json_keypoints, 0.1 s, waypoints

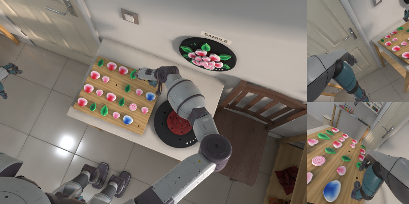R 684 -75 66, 0 0 -100, 13 99 0, 25, tips 24 26 134, 25 90 135, 8 54 93. L 379 521 236, 1 1 -100, -100 0 -1, 119, tips 22 14 152, 30 -130 154, 6 -130 154. Base. Camera 288 -267 1412, 21 8 -97, 36 -93 0
{"right": {"points": [683.9, -75.4, 185.8, 680.9, -97.6, 65.8, 686.7, -52.9, 65.8], "thumb": [24.2, 26.4, 133.7], "index": [24.8, 89.7, 135.0], "middle": [8.5, 54.2, 92.8]}, "left": {"points": [378.6, 520.6, 355.8, 309.9, 521.2, 235.3, 448.9, 521.2, 236.3], "thumb": [21.5, 13.6, 151.9], "index": [29.9, -129.6, 153.6], "middle": [5.8, -130.1, 154.5]}, "base": [0.0, 0.0, 0.000]}

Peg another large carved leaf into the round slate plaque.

{"right": {"points": [688.2, -45.4, 186.1, 686.5, -67.9, 66.1, 689.3, -22.7, 66.1], "thumb": [24.3, 25.7, 133.6], "index": [25.0, 89.5, 135.8], "middle": [8.5, 54.2, 92.9]}, "left": {"points": [379.1, 521.3, 355.2, 309.6, 521.1, 235.2, 448.6, 521.3, 235.2]}, "base": [0.3, 0.4, 0.000]}
